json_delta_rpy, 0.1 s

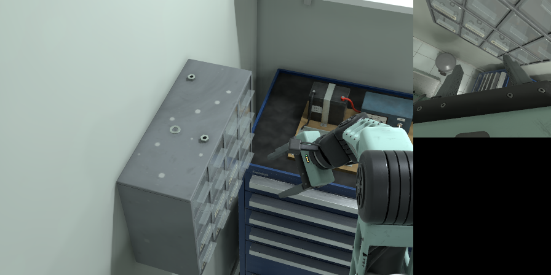R 461 -441 1356, 67 1 -74, 51 -73 46, 76. Camera 266 404 2393, 27 -63 -73, -94 -34 -5

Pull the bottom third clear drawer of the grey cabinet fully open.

{"arm": {"position": {"x": 4.2, "y": -1.7, "z": -15.4}, "rotation": {"roll": 4.8, "pitch": -1.7, "yaw": -4.4}}}
